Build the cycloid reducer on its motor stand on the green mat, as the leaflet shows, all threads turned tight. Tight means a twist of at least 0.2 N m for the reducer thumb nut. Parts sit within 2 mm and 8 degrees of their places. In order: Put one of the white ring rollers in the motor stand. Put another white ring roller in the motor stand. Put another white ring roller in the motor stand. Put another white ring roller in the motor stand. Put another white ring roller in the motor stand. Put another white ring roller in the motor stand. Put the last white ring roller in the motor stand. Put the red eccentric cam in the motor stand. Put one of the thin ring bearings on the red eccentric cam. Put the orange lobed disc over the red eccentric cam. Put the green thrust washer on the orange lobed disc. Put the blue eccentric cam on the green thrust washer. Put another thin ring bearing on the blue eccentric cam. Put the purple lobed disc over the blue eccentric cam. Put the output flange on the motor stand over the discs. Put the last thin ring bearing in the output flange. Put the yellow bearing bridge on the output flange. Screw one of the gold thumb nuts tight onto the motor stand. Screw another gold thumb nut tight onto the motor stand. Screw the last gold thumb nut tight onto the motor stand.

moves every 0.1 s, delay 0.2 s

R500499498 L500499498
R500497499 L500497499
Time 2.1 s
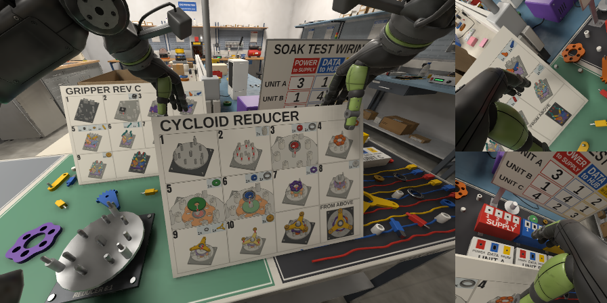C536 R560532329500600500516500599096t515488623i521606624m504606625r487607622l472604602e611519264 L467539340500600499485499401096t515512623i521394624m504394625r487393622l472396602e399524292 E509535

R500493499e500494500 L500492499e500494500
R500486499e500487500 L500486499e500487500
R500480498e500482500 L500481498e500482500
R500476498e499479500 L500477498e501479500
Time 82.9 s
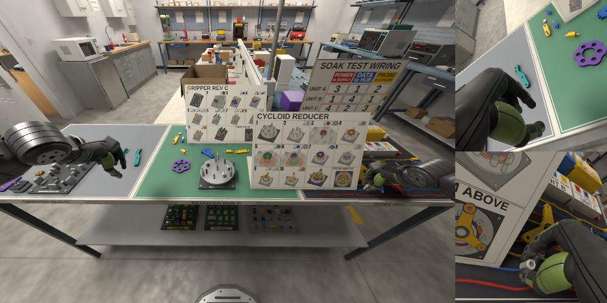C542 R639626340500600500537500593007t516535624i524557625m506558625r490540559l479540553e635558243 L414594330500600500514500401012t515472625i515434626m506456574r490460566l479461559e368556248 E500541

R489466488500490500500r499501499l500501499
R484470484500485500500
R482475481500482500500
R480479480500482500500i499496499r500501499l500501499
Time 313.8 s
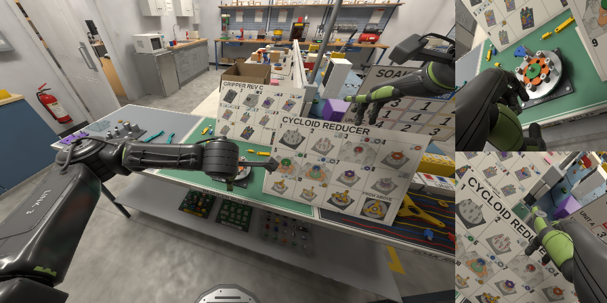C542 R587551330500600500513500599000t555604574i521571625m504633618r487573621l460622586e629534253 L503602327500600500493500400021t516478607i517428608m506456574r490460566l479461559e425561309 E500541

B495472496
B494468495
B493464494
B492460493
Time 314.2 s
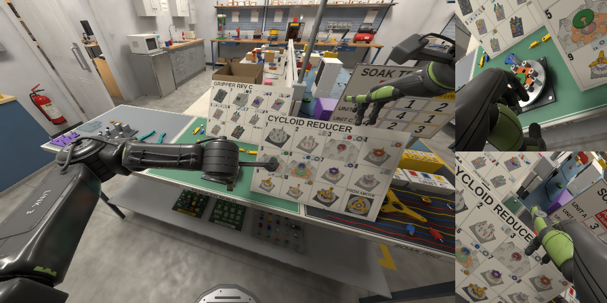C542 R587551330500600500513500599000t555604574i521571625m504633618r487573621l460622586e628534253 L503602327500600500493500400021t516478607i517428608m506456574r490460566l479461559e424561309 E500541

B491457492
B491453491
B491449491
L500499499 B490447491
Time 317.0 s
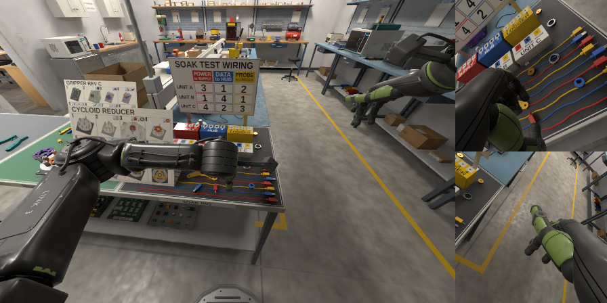C542 R586552330500600500513500599000t555604574i521571625m504633618r487573621l460622586e627534254 L502602327500600500493500400021t516478607i517428608m506456574r490460566l479461559e422561309 E500541

B498492498
hold
hold
hold
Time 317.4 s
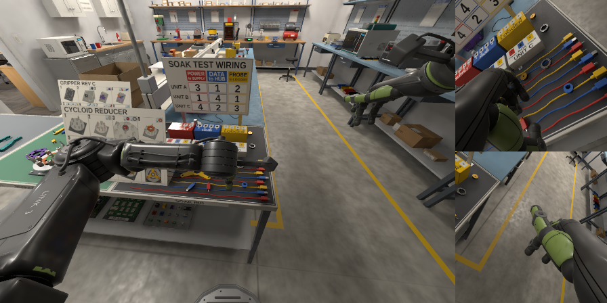C542 R586552330500600500513500599000t555604574i521571625m504633618r487573621l460622586e628534253 L502602327500600500493500400021t516478607i517428608m506456574r490460566l479461559e423561309 E500541

L505506506500503500500
L512514513500507500500
L517523520500511500500
L520527524500513500500
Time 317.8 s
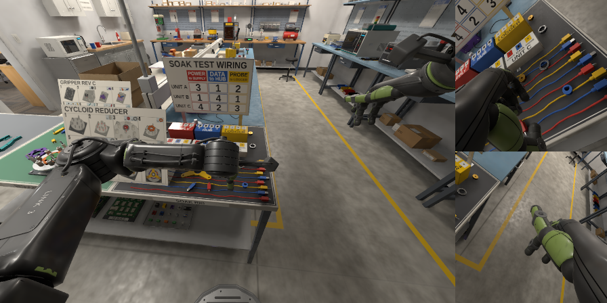C542 R587551330500600500513500599000t555604574i521571625m504633618r487573621l460622586e629534253 L504604329500600500490500401021t516478607i517428608m506456574r490460566l479461559e425562309 E500541

L518530523501512500500
L513529518501509499500
L507524509501506499500
L502518503e502508499
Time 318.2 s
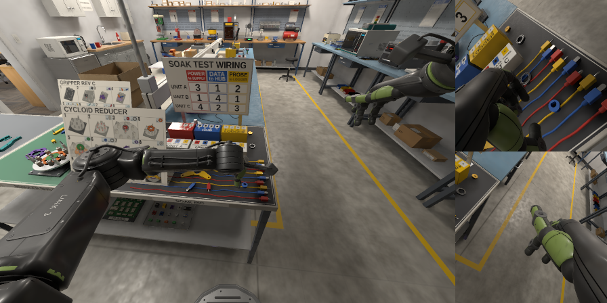C542 R586552330500600500513500599000t555604574i521571625m504633618r487573621l460622586e629534253 L512616339499600500473499404021t516478607i517428608m506456574r490460566l479461559e428568309 E500541

L500510500
hold
hold
hold
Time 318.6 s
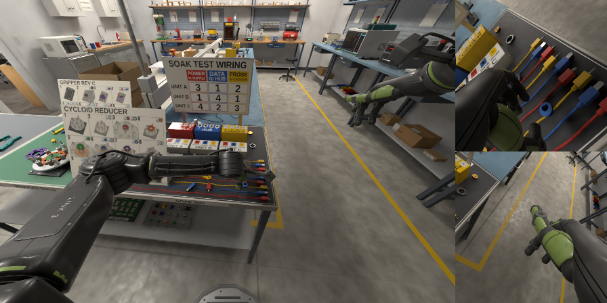C542 R586551330500600500513500599000t555604574i521571625m504633618r487573621l460622586e629534253 L514623341500600500469500405021t516478607i517428608m506456574r490460566l479461559e429572309 E500541

L502506501
L506512502
L506516502
L505516501
L502513500
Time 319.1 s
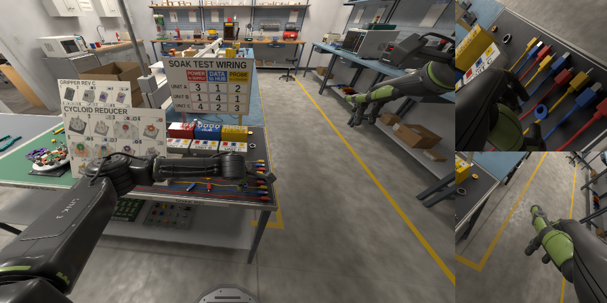C542 R586551330500600500513500599000t555604574i521571625m504633618r487573621l460622586e629534253 L516627342500600500469500405021t516478607i517428608m506456574r490460566l479461559e431574309 E500541

L500510499
L499505499
L499501499
hold
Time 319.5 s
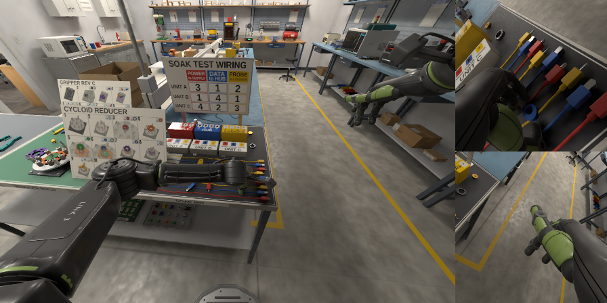C542 R586551330500600500513500599000t555604574i521571625m504633618r487573621l460622586e629534253 L517632342500600500469500405021t516478607i517428607m506456574r490460566l479461559e433577308 E500541

hold
hold
L499501499
hold
Lt501501500
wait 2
Lt501495500i501504500
L499500499
Li500504500
Li500504501
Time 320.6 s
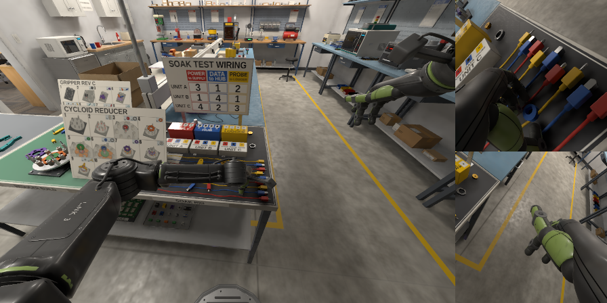C542 R586551330500600500513500599000t555604574i521571625m504633618r487573621l460622586e629534253 L517633342500600500469500405019t517477606i517430607m506456574r490460566l479461559e433578308 E500541

Li500504501
Lt499503501i500504501
Lt499504500i500505500
Li500505500
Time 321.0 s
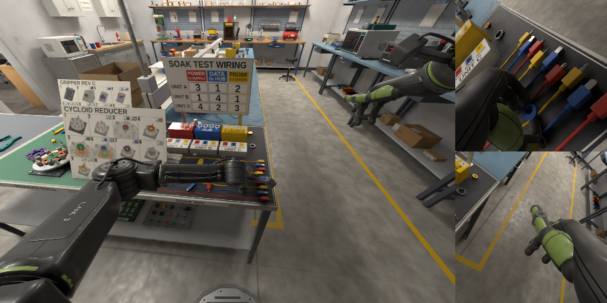C542 R586551330500600500513500599000t555604574i521571625m504633618r487573621l460622586e629534253 L517632343500600501469501405013t517473606i518434608m506456574r490460566l479461559e433578308 E500541

L499500498i501505500
Li500505500
Li500504500
Li500504500
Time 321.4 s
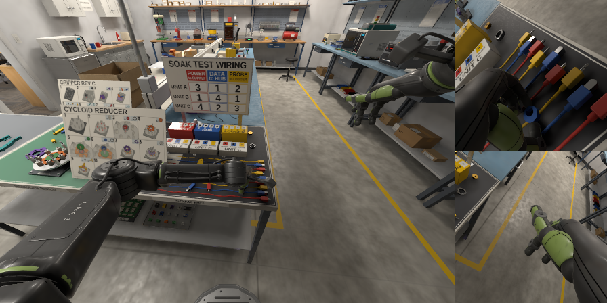C542 R586551330500600500513500599000t555604574i521571625m504633618r487573621l460622586e629534253 L517633342500600500469500405014t517477606i518440607m506456574r490460566l479461559e433578308 E500541

Lt500498500i500501500
Lt501495499i501502498m500500497r500500497l500500497
Ll501500497
Lt501496499i501504499m500500497r500500497
